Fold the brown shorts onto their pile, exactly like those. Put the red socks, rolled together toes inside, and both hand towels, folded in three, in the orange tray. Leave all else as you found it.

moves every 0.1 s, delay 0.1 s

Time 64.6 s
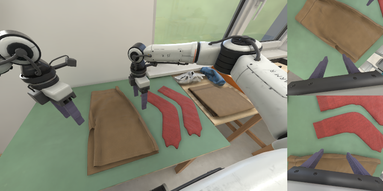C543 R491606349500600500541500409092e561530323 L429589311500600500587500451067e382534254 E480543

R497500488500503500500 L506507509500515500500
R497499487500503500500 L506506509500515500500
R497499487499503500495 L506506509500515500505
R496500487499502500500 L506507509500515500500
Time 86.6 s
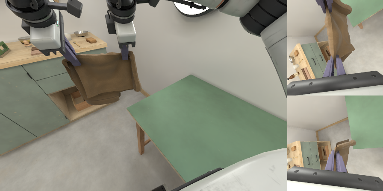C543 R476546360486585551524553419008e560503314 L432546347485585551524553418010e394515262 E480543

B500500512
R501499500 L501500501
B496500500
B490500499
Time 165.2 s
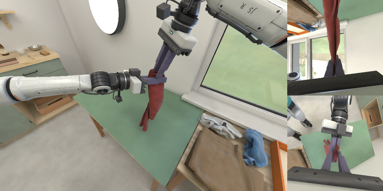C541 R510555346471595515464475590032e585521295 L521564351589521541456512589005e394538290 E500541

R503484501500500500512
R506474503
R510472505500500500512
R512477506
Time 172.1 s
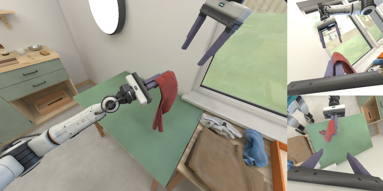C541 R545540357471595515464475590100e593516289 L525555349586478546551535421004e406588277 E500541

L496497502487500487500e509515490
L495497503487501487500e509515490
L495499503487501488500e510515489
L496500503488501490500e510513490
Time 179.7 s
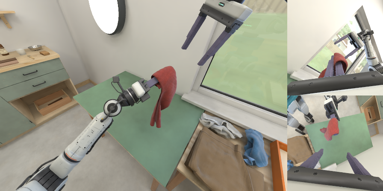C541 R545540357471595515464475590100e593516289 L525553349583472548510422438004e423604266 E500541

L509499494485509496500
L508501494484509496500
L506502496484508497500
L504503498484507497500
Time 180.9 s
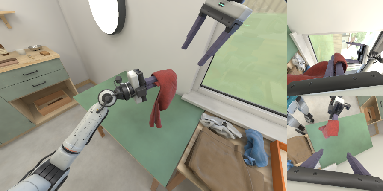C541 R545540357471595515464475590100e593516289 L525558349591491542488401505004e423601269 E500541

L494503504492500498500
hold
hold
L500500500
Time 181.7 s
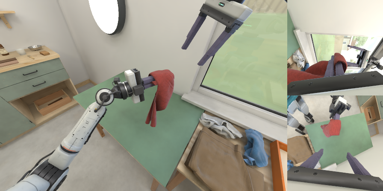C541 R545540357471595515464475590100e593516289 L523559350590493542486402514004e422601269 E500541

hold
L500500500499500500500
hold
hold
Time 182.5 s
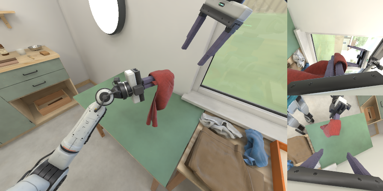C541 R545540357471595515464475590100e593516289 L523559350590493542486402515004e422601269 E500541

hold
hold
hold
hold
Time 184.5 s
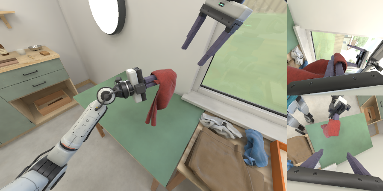C541 R545540357471595515464475590100e593516289 L526557348592493539483404524004e420598273 E500541

L515493490485505496500e484478519
L514496490483505496500e482474519
L511499491480504496500e480470519
L506503494477503496500e479468518
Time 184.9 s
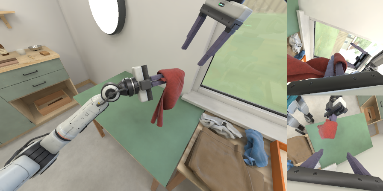C541 R545540357471595515464475590100e593516289 L532555344594496535480413545004e414590279 E500541

L502506498476502496500e478466516
L497508502475501496500e479465513
L492509505475499496500e479465509
L488509508477497496500e480467506
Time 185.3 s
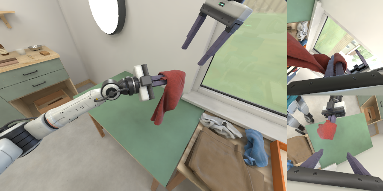C541 R545540357471595515464475590100e593516289 L531558344594504534475440576004e403571287 E500541

L485508510479496495500e481470503
L484507510481496496500e485473502
L485506510484496497500e488479500
L488504508488496497500e491485499
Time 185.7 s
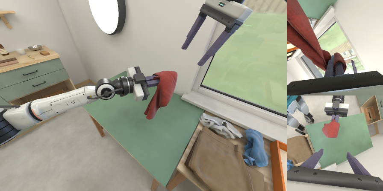C541 R545540357471595515464475590100e593516289 L524561349592508538467465588004e396560288 E500541

L492502506492497498500e495490500
L496501503496499499500
L499501501498500499500
hold
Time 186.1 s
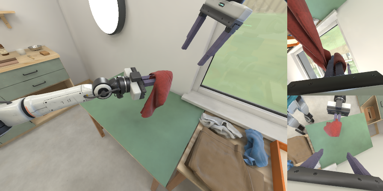C541 R545540357471595515464475590100e593516289 L522562350591509540464472589004e394557288 E500541

L500500500
hold
hold
hold
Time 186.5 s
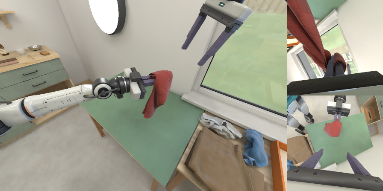C541 R545540357471595515464475590100e593516289 L522562350591509540464473589004e394557288 E500541

hold
hold
hold
hold
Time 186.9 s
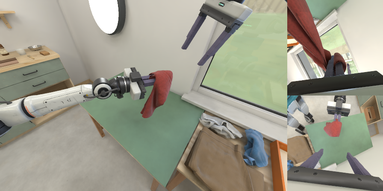C541 R545540357471595515464475590100e593516289 L522562350591509540464472589004e394557288 E500541

hold
hold
hold
hold
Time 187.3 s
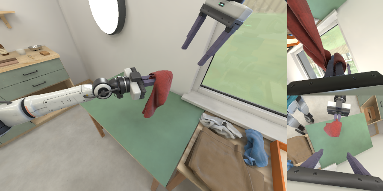C541 R545540357471595515464475590100e593516289 L522562350591509540464472589004e394557288 E500541

hold
hold
hold
hold
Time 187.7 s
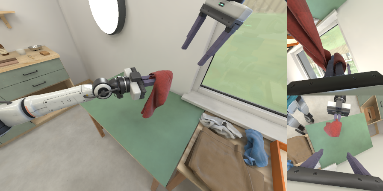C541 R545540357471595515464475590100e593516289 L522562350591509540464472589004e394557288 E500541

hold
hold
hold
hold
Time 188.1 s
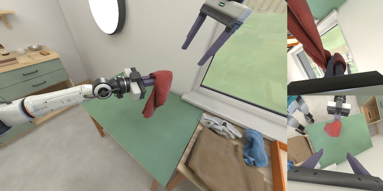C541 R545540357471595515464475590100e593516289 L522562350591509540464472589004e394557288 E500541

hold
hold
hold
hold
hold
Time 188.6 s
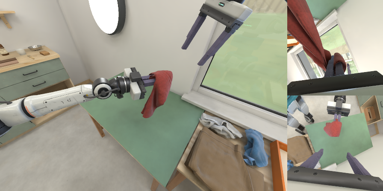C541 R545540357471595515464475590100e593516289 L522562350591509540464472589004e394557288 E500541

hold
hold
hold
hold
hold
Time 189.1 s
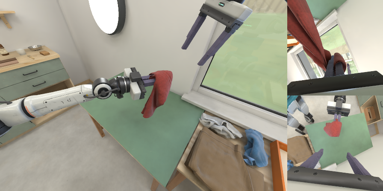C541 R545540357471595515464475590100e593516289 L522562350591509540464472589004e394557288 E500541

hold
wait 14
L501501499498500500500
L502501498496501499500e501495502
L502502497494501498500
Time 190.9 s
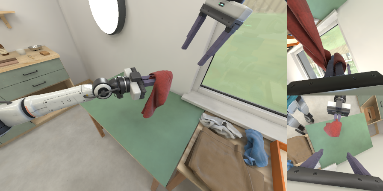C541 R545540357471595515464475590100e593516289 L522562350592509539464474590004e394556288 E500541

L502502496492500499500e499486503
L503503496490500499500e500481504
L503502496489501498500e501482504
L503503495487501497500e501486503
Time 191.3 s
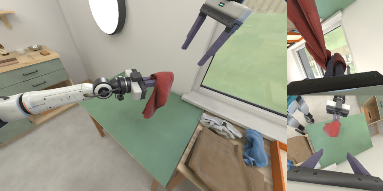C541 R545540357471595515464475590100e593516289 L523563348592512537464487592004e394550290 E500541

L502502496485500497500e501485503
L502502496482499497500e502485503
L502502496478499496500e503486503
L502502496475498496500e502486502
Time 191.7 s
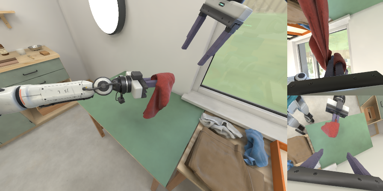C541 R545540357471595515464475590100e593516289 L524564347593515535464507593004e395545290 E500541

L502502497473498495500e503486503
L501501497471497494500
L500500498470496493500
L500500499469496492500
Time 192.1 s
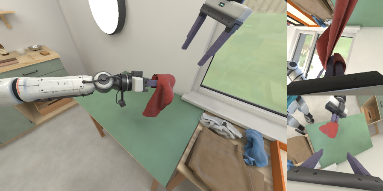C541 R545540357471595515464475590100e593516289 L525565345593521530463546581004e396539291 E500541

L500500499469496492500e503493501
L500499500470495492500
L499498501472495491500e502491500
L499498502474495491500
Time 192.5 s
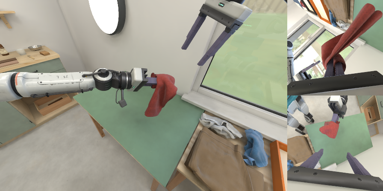C541 R545540357471595515464475590100e593516289 L525565345594523526467584543004e397534292 E500541

L498497504476494492500
L498497504479494492500e500495500
L497496505482494493500
L497497506485494494500
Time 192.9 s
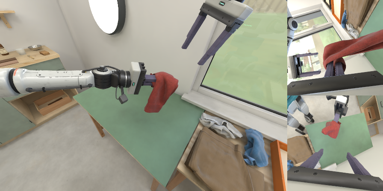C541 R545540357471595515464475590100e593516289 L524563346594521526475596513004e397533292 E500541

L496498507488494495500
L496498506491495495500e497500498
L497498504493496496500
L498498504495497497500
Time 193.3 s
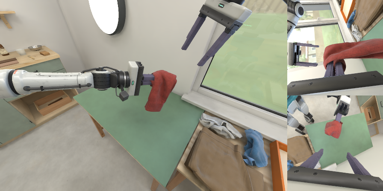C541 R545540357471595515464475590100e593516289 L522563349593518531484598492004e396533291 E500541

L499498503497498498500
L499499502498499499500
L500500500
hold
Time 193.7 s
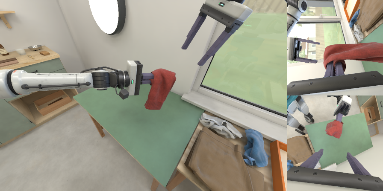C541 R545540357471595515464475590100e593516289 L522562350593517533486598487004e396533291 E500541

hold
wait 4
L500500500499500500500
L500499500498499500500
L500498500497498500500
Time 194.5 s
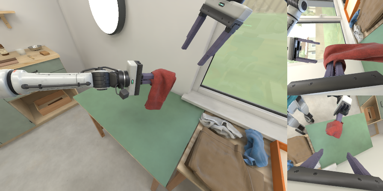C541 R545540357471595515464475590100e593516289 L522562350593517532486598487004e396533291 E500541

L501497500495497500500
L501497501493496500500
L501497501491495501500
L500497501488494500500
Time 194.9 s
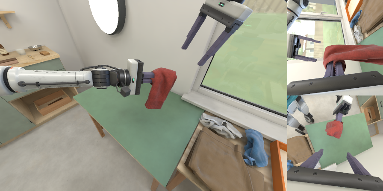C541 R545540357471595515464475590100e593516289 L522561351591521536487597477004e397528291 E500541

L500497501485493500500
L499498501482492499500
L499499501480491499500e506480498
L500500501480491498500e507481498
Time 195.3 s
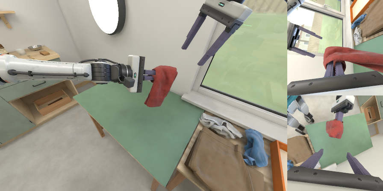C541 R545540357471595515464475590100e593516289 L522560351588528539491590457004e399521291 E500541

L500501500478491497500e509479498
L499501500483493498500e507484498
L499500501486494497500
L500500501480492495500e497510502
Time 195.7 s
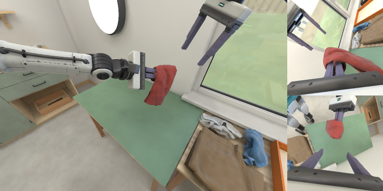C541 R545540357471595515464475590100e593516289 L522560351584536541500575434004e402514290 E500541

L500500500466487490500e495523505
L499501499457484485500
L499501499459485484500e499508502
L500500499465486483500e500499500
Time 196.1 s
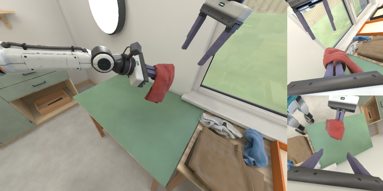C541 R545540357471595515464475590100e593516289 L522560351583543536526528407004e401520291 E500541

L501499499467486482500e499499499
L501500500467486480500
L501499501468486478500e495510500
L500500501472486479500
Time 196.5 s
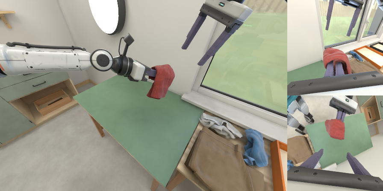C541 R545540357471595515464475590100e593516289 L522560351587536533545470416004e399522291 E500541

L499501501478487481500
L500503499482490483500
L500503499486492486500
L500503499490493489500
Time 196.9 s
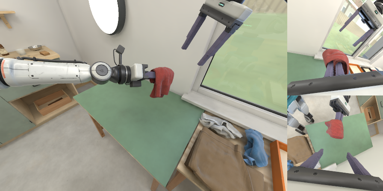C541 R545540357471595515464475590100e593516289 L522561351589523539544433440004e397529291 E500541

L500503498493495492500
L500502498496497495500e498512500
L500501498497498497500
L500501499
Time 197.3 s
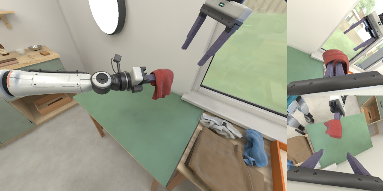C541 R545540357471595515464475590100e593516289 L522562350588518543540424449004e396533291 E500541

hold
hold
hold
hold
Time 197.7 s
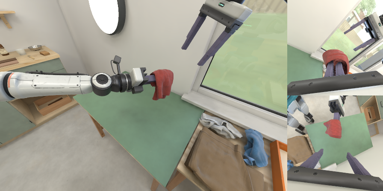C541 R545540357471595515464475590100e593516289 L522562350588517544540423450004e396533291 E500541

hold
hold
hold
R498501497501500500503
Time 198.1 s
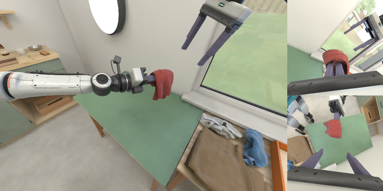C541 R545540357471595515464475590100e593516289 L522562350588517544540423450004e396533291 E500541

R495502494503500501507
R493503491505501502500
R491505488506501503513
R489506485508501503500
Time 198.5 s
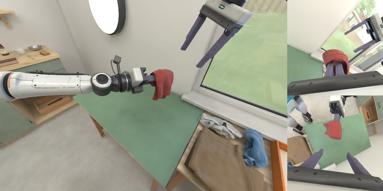C541 R543541355470593519465470589101e597518287 L522562350588517544540423450004e396533291 E500541

R488508483509501503506
R487508483509501504500
R487508484509501504507
R487509484509501504500
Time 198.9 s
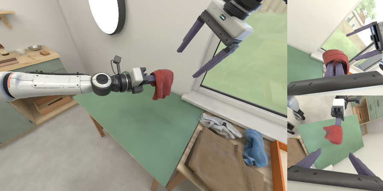C541 R537545347466587534469455584126e610525280 L522562350588517543540423450004e395533291 E500541

R486510484508500504500
R484510485506500503500
R481510488504500502500
R475511494
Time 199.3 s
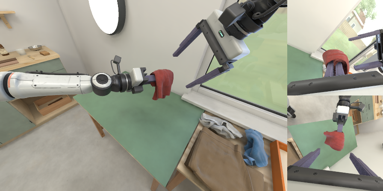C541 R532549341462582544472445579126e614528276 L522562350588517544540423450004e395533291 E500541

R471513499
R474515505
R481516510
R485518512
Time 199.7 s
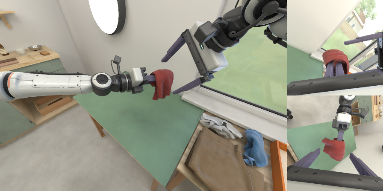C541 R521554340462581545472444578126e609529281 L522562350588517544540423450004e396533291 E500541

R488521512
R490521511
R493519510
R496515508e496503503
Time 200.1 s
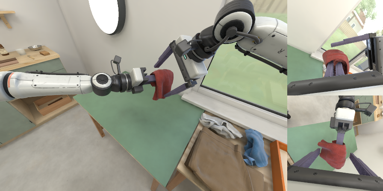C541 R515563345462581545472444578126e605533285 L522562350588517544540423450004e396533291 E500541

R497512506
hold
hold
hold
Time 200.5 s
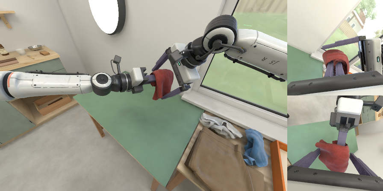C541 R513568348462581545472443578126e604534286 L522562350588517544540423450004e396533291 E500541

R500500500
hold
R500500500500500500497
R500500500
R500500501500500500488
R499500502
R499500502500500500486
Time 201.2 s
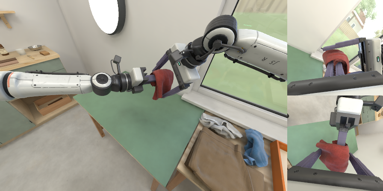C541 R513568348462581545472443578114e604534286 L522562350588517544540423450004e396533291 E500541

R499500502
R499500502500501500486
R499500503
R499500503500500500487
